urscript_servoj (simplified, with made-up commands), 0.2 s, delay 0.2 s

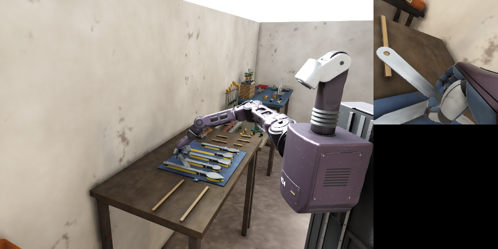R joints 63 94 -83 82 125 -38 -42, 412 -512 895, 4 7 -100, 98 20 5, 10, tips 14 23 91, 15 53 92, 6 37 56, -8 34 50, -18 34 45. Torso joints 642. Base. Camera 474 619 1462, -7 -94 -32, -100 7 1
servoj([1.1031, 1.6372, -1.4543, 1.4266, 2.1855, -0.6632, -0.7361])
rq_move(225)
set_thumb([0.014, 0.023, 0.091])
set_index([0.015, 0.053, 0.092])
set_middle([0.006, 0.037, 0.056])
set_ring([-0.008, 0.034, 0.050])
set_little([-0.018, 0.034, 0.045])
set_torso([0.642])
set_base([0.000, 0.000, 0.0000])

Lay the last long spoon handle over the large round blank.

servoj([1.0056, 1.7303, -1.4275, 1.5301, 1.9250, -0.4722, -0.2515])
rq_move(237)
set_thumb([0.014, 0.026, 0.089])
set_index([0.015, 0.049, 0.091])
